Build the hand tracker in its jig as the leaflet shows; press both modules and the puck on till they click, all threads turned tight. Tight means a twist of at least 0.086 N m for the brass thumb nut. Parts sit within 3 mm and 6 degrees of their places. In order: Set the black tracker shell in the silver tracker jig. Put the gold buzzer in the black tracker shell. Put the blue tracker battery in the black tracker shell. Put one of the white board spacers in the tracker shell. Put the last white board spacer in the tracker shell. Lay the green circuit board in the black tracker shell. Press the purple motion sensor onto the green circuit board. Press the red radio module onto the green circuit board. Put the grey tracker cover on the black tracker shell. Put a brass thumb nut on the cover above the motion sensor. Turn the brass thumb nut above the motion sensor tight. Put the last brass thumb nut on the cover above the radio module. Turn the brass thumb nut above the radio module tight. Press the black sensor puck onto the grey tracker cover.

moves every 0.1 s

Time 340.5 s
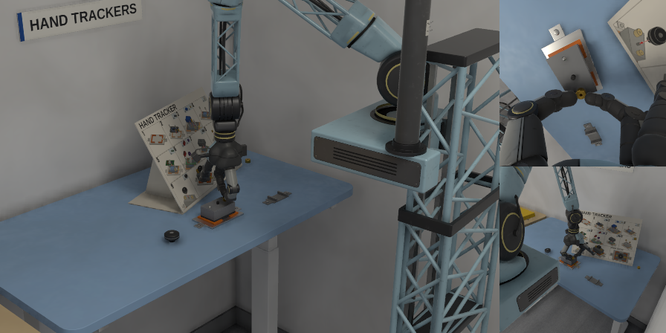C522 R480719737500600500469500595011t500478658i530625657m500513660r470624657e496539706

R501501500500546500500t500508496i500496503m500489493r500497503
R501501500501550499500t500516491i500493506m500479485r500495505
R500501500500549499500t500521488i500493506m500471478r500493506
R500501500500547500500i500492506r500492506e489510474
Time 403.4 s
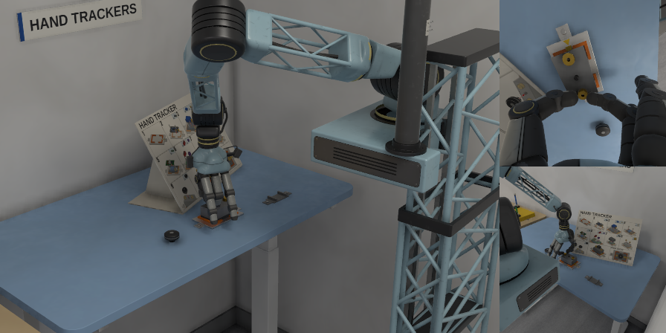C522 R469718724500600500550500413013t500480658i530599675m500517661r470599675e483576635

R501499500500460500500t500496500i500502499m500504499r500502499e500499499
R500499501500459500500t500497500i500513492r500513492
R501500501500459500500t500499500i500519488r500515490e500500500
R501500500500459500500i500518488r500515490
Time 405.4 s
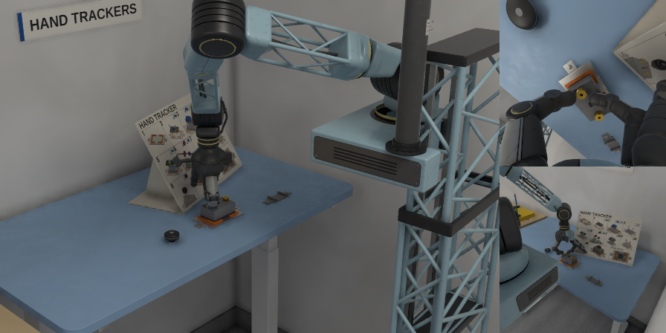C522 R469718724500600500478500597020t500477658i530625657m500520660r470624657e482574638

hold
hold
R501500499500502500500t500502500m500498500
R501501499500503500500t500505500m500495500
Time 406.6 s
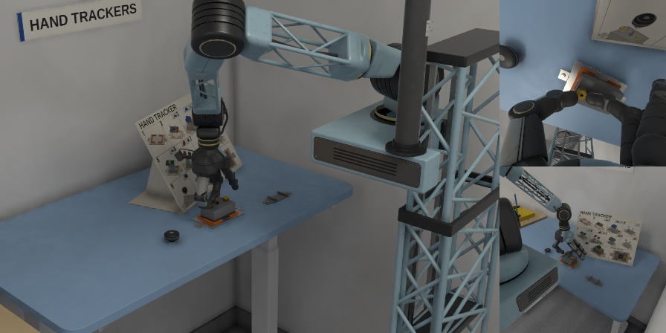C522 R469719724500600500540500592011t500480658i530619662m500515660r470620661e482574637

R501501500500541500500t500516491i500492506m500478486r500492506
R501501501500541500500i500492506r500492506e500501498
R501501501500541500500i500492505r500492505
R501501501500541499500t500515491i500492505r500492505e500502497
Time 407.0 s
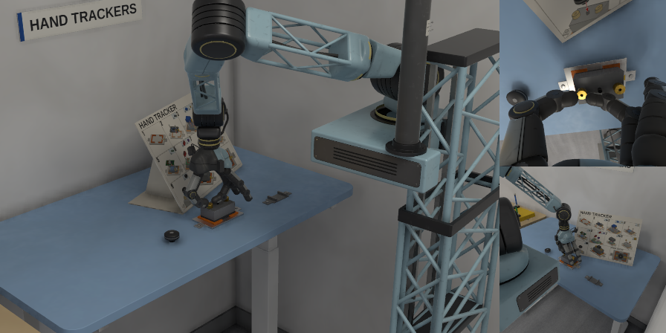C522 R470719724499600500585500553011t500480658i530610668m500515660r470611668e483574637

R501501501500541499500i500492505r500492505
R501501501500541500500i500492505r500492505e499503499
R501501501500541500500r500492504
R501501501500541499500r500492504e500502497
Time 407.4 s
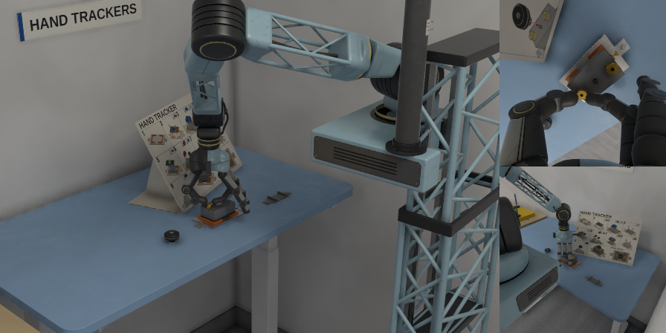C522 R469719723500600500600500494011t500480658i530601674m500515660r470601673e483575636

R501501501500541499500
R501501501500541500500e500502498
R501501501500541500500
R501501501500541499500e499503499
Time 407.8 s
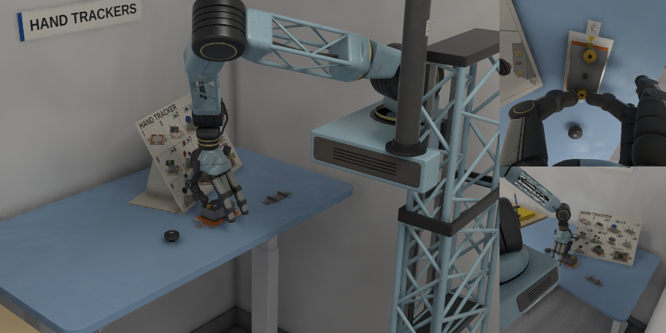C522 R469719723500600500579500438011t500480658i530600675m500515660r470596676e483575636

R501501501500541499500
R501501501500540500500e499503500
R501501501500528500500
hold
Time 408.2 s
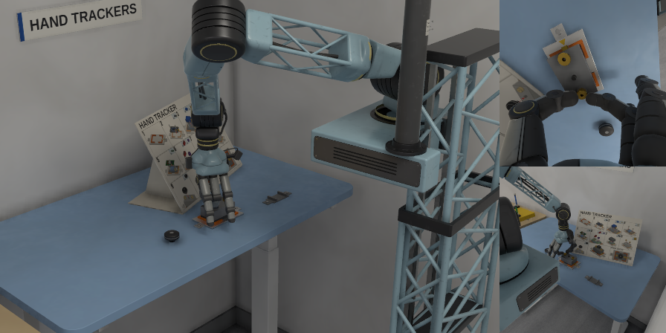C522 R469719723500600500536500407011t500481658i530600675m500515660r470596676e483576635

hold
hold
Rt500510495m500486493r500499500
R502500501499497500500t500502499m500497499r500499500
R502499501499493500500t500499500m500501500r500501500
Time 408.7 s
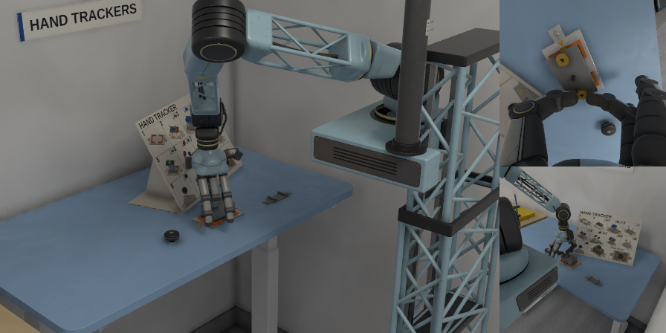C522 R469719723500600500535500406011t500480658i530600675m500515660r470595676e483575636

R502498501500488500500r500501500
R501497501500476500500t500498500e501500499
R500498500500464500500t500497500i500505497m500503500r500505498
R501499500500459500500t500497500i500513491m500505500r500516491e500500501
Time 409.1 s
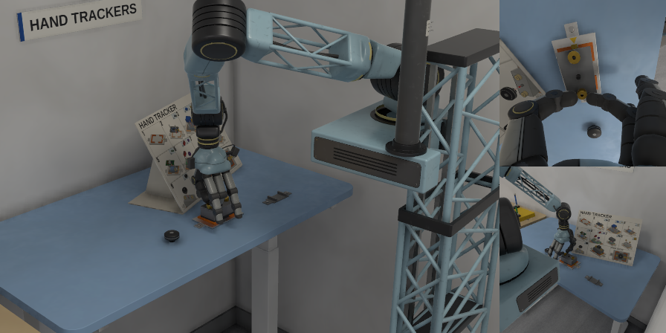C522 R469718724500600500564500423014t500479658i530600674m500516660r470597676e483575636

R501499501500459501500i500514491r500517490
R501500501500459501500i500515490r500516490e500499500
R500500501500459500500i500513490r500514489
R500500501500459500500i500510492r500511491e500500500
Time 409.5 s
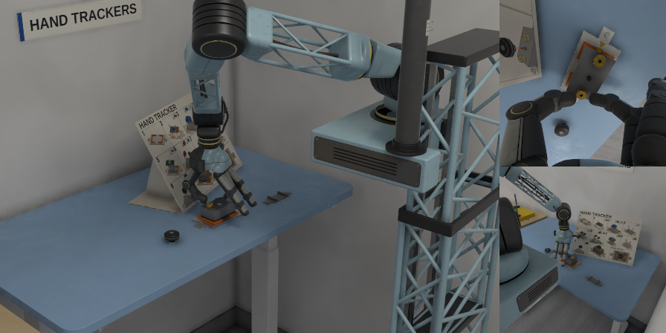C522 R470718724500600500597500474020t500477658i530619662m500521660r470618663e483574636

R500499501500459500500r500505495
R501500501500459500500r500505496e500499499
R500500500500459500500i500503497
R500500500500459500500e500500501
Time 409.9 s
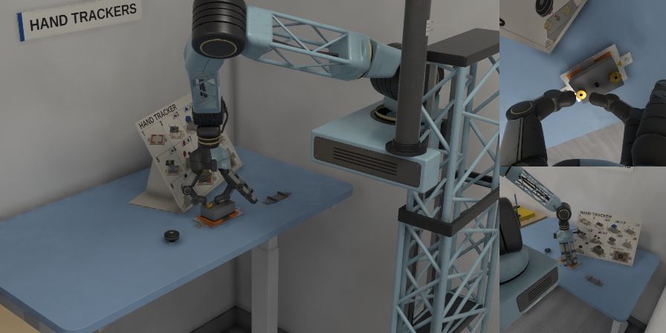C522 R470718724500600500594500535020t500477658i530624658m500521660r470620661e483574637

R500500501500459500500r500505496
R500500501500459500500i500503497e500499500
R500500500500459500500r500502498e500499501
R500500500499459500500i500505496e499500501
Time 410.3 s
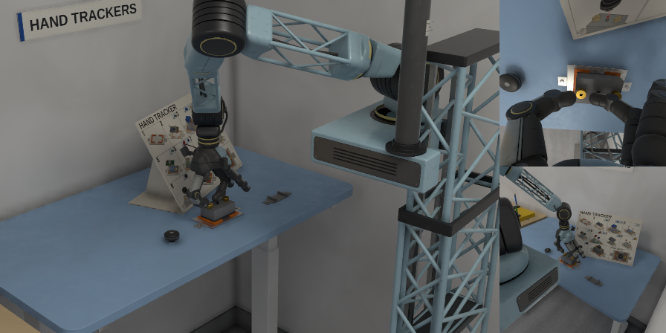C522 R470718724500600501557499582020t500477658i530621660m500521660r470624657e483573637

R500500500499459500500
R500500500500459501500i500503497e500499502
R500500500500460501500
R500501499500467500500e500500500
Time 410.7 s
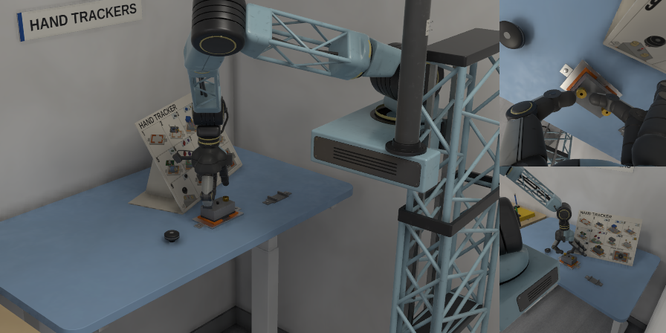C522 R469718724500600500499500600020t500477658i530625656m500521660r470625657e483572638

R499502500500476500500
R500502500500487500500
R500501500500495500500
hold
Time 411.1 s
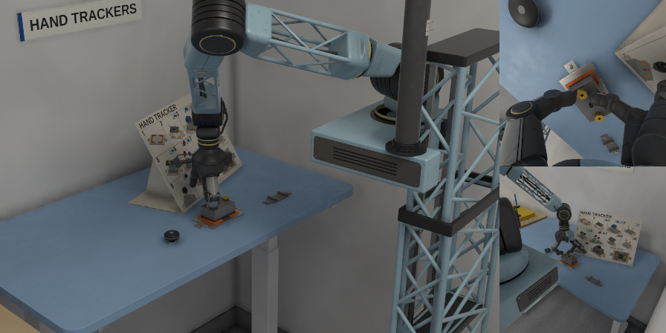C522 R469719724500600500476500597020t500477658i530625656m500521660r470625657e482572639

hold
hold
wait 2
R501499501500502500500t500503500m500497500
R501498501500503500500t500505500m500495500
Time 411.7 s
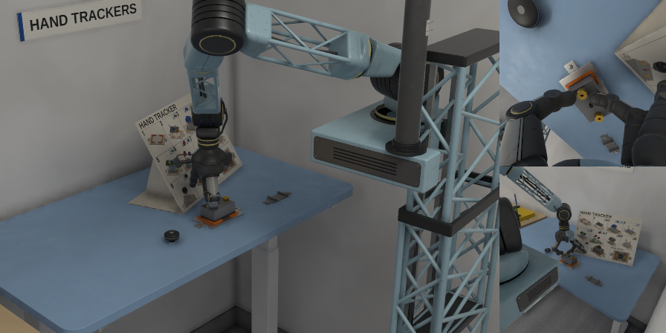C522 R469719724500600500477500597020t500477658i530625656m500520660r470625657e482572639

R500499501500505500500
R500500500500507500500t500504500m500495500e500502498
R500500500500513500500t500499500m500495500
R500500501500521500500m500495500e500501498
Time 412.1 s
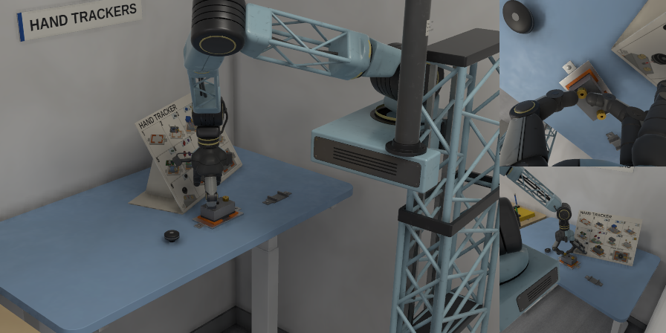C522 R469718724500600500489500599011t500480658i530625656m500515660r470625657e483573639

R501500501500530500500t500503498i500499501m500495498
R501501500500537500500t500512493i500494505m500484490r500495504e500502497
R501501500500540500500t500520488i500493506m500475481r500493506
R501501500500541500500t500522486i500493506m500471477r500493506e499504499
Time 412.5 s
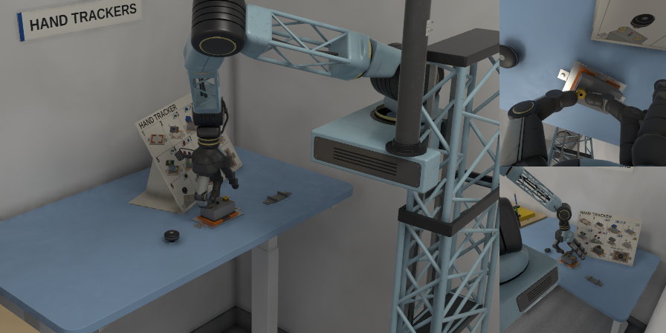C522 R470718724500600500539500592011t500480658i530621660m500513660r470621660e483573638

R500501500500541500500t500523486i500492506m500469477r500492506
R500501500500541500500i500492506r500492506e500504497
R500501501500541499500i500492506r500492506
R500501501500541499500i500492505r500492505e500503497
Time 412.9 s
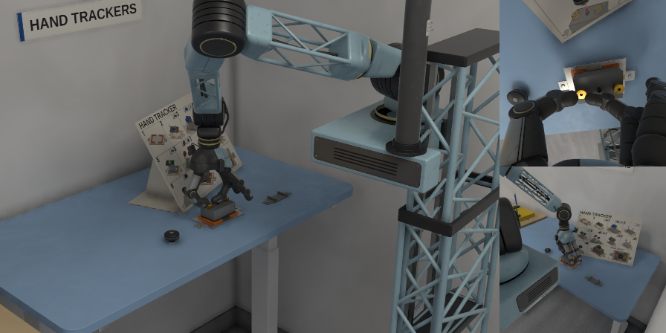C522 R470718724500600500585500553010t500480659i530612667m500514661r470612667e483573638

R501501501500541500500i500492505r500492505
R501502501500541500500i500492505r500492505e499504498
R500502501500541499500i500492505r500492504
R500501502501541499500e500504497
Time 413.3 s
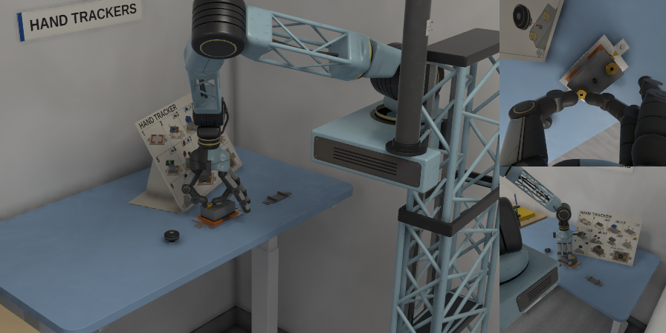C522 R470718723500600500600500494010t500480659i530603673m500514661r470603673e483574637

R501501502500541499500
R501502502500541500500m500468476r500495502e499504499
R501502502500541500500
R501501502500541499500e499504499
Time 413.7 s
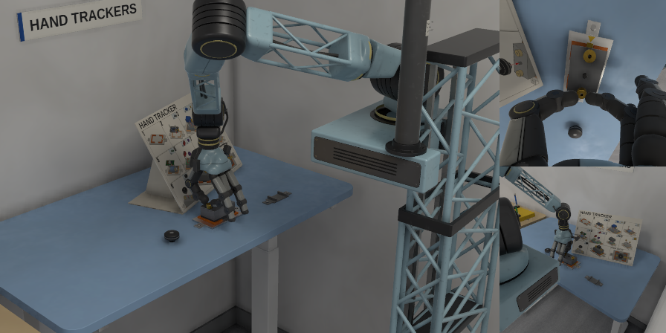C522 R469718723499600500579501438010t500481659i530599675m500514661r470596675e483574636

R500501502500541499500
R501501502500540499500e499503500
R501501502500528500500
hold
